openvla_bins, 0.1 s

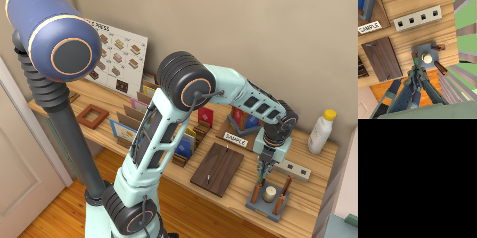R 287 181 990, 4 68 73, 85 36 -38, 3. Base. Camera 1846, -3 -68 -73

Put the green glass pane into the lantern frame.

128 132 133 128 128 128 0 128 128 128
